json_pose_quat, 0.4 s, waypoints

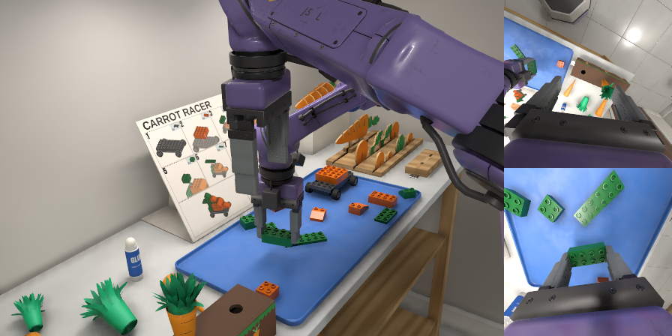R 529 47 67, 1 0 -100, -100 -4 -1, 63. L 445 302 329, 0 0 -100, 0 100 0, 94. Camera 217 820 574, 39 -83 -40, -91 -41 -5
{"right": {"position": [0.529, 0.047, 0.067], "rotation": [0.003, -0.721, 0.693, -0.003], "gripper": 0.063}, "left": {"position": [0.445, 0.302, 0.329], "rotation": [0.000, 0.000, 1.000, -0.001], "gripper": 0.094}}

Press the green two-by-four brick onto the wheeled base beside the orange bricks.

{"right": {"position": [0.518, -0.113, 0.091], "rotation": [-0.003, -0.684, 0.729, -0.002], "gripper": 0.053}, "left": {"position": [0.444, 0.301, 0.329], "rotation": [0.000, 0.000, 1.000, 0.000]}}
